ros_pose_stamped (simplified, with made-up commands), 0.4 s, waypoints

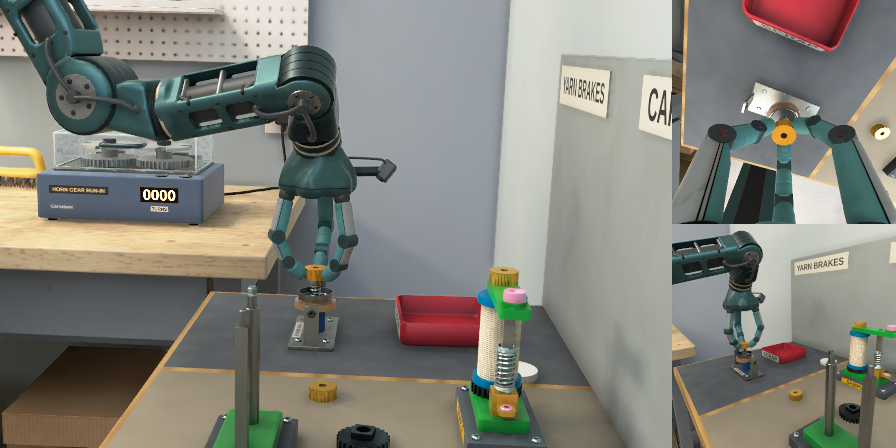R 474 -187 90, 0 -1 -100, -54 -84 1, 25, tips 0 -21 152, 18 10 152, -18 10 152. Camera 105 -1197 365, 36 91 -20, 93 -36 3
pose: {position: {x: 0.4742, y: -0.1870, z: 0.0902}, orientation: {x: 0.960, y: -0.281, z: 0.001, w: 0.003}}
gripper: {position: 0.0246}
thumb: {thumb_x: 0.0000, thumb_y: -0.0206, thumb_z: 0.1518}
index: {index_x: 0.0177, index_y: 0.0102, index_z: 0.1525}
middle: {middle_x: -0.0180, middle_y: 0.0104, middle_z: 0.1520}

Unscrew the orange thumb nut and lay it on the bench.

pose: {position: {x: 0.4740, y: -0.1874, z: 0.0905}, orientation: {x: 0.979, y: -0.203, z: -0.002, w: 0.000}}
gripper: {position: 0.0300}
thumb: {thumb_x: 0.0000, thumb_y: -0.0243, thumb_z: 0.1517}
index: {index_x: 0.0203, index_y: 0.0119, index_z: 0.1524}
middle: {middle_x: -0.0207, middle_y: 0.0121, middle_z: 0.1520}
